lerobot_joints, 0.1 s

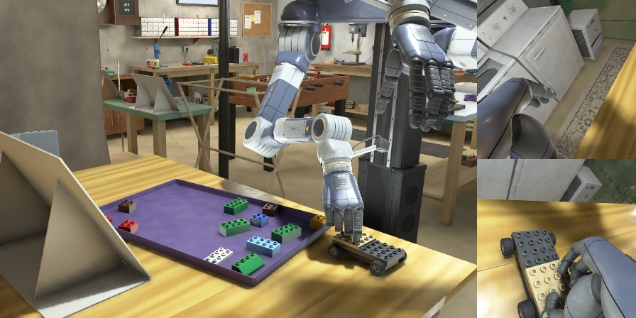R joints -25 37 -56 81 18 -66 33, 311 251 1005, -11 8 -99, 61 79 0, 16, tips 18 26 105, 17 68 107, 6 45 63, -10 43 56, -22 42 51. L joints 82 97 -64 115 69 -108 95, 405 401 1299, 15 -7 -99, -39 -92 1, 96, tips 15 12 123, 21 -106 124, 4 -106 125, -13 -107 122, -28 -104 102. Torso joints 751. Base. Camera 1008 854 1426, -54 -80 -27, -83 56 1
{"right_j1.pos": -24.7, "right_j2.pos": 37.0, "right_j3.pos": -56.0, "right_j4.pos": 80.8, "right_j5.pos": 18.3, "right_j6.pos": -66.3, "right_j7.pos": 32.7, "right_grip.pos": 16, "right_thumb_x.pos": 17.5, "right_thumb_y.pos": 26.1, "right_thumb_z.pos": 105.5, "right_index_x.pos": 17.2, "right_index_y.pos": 68.2, "right_index_z.pos": 107.2, "right_middle_x.pos": 6.2, "right_middle_y.pos": 45.2, "right_middle_z.pos": 62.6, "right_ring_x.pos": -10.0, "right_ring_y.pos": 43.1, "right_ring_z.pos": 55.8, "right_little_x.pos": -21.7, "right_little_y.pos": 42.1, "right_little_z.pos": 51.1, "left_j1.pos": 81.6, "left_j2.pos": 97.1, "left_j3.pos": -63.9, "left_j4.pos": 115.3, "left_j5.pos": 68.6, "left_j6.pos": -107.7, "left_j7.pos": 95.5, "left_grip.pos": 100, "left_thumb_x.pos": 15.0, "left_thumb_y.pos": 12.0, "left_thumb_z.pos": 123.1, "left_index_x.pos": 21.1, "left_index_y.pos": -105.7, "left_index_z.pos": 124.2, "left_middle_x.pos": 4.0, "left_middle_y.pos": -106.2, "left_middle_z.pos": 125.3, "left_ring_x.pos": -12.5, "left_ring_y.pos": -106.9, "left_ring_z.pos": 121.6, "left_little_x.pos": -28.2, "left_little_y.pos": -104.4, "left_little_z.pos": 102.2, "t1.pos": 750.5, "forward.pos": 0.0, "left.pos": 0.0, "turn_left.pos": 0.0}

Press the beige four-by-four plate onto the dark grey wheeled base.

{"right_j1.pos": -24.6, "right_j2.pos": 36.7, "right_j3.pos": -56.0, "right_j4.pos": 81.3, "right_j5.pos": 18.0, "right_j6.pos": -66.5, "right_j7.pos": 32.8, "right_grip.pos": 1, "right_thumb_x.pos": 16.0, "right_thumb_y.pos": 31.1, "right_thumb_z.pos": 104.5, "right_index_x.pos": 18.3, "right_index_y.pos": 60.9, "right_index_z.pos": 105.1, "right_middle_x.pos": 6.3, "right_middle_y.pos": 45.2, "right_middle_z.pos": 62.5, "right_ring_x.pos": -10.2, "right_ring_y.pos": 43.3, "right_ring_z.pos": 55.5, "right_little_x.pos": -22.0, "right_little_y.pos": 42.0, "right_little_z.pos": 51.6, "left_j1.pos": 81.6, "left_j2.pos": 97.3, "left_j3.pos": -63.6, "left_j4.pos": 115.4, "left_j5.pos": 68.9, "left_j6.pos": -108.0, "left_j7.pos": 95.5, "left_grip.pos": 100, "left_thumb_x.pos": 15.0, "left_thumb_y.pos": 12.0, "left_thumb_z.pos": 123.1, "left_index_x.pos": 21.1, "left_index_y.pos": -105.7, "left_index_z.pos": 124.2, "left_middle_x.pos": 4.0, "left_middle_y.pos": -106.2, "left_middle_z.pos": 125.3, "left_ring_x.pos": -12.5, "left_ring_y.pos": -106.9, "left_ring_z.pos": 121.6, "left_little_x.pos": -28.2, "left_little_y.pos": -104.4, "left_little_z.pos": 102.2, "t1.pos": 750.3, "forward.pos": 0.0, "left.pos": 0.1, "turn_left.pos": 0.0}
